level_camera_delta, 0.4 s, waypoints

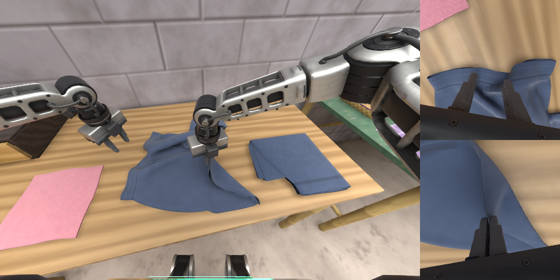R -6 410 272, 0 100 0, 93 0 36, 2. L -317 378 322, -2 100 8, 39 -7 92, 39. Base. Head 0 48. Camera 1307, 0 74 67, 100 0 0

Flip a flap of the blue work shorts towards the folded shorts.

R530480530500503500499 L500500500500501500500 B500500500
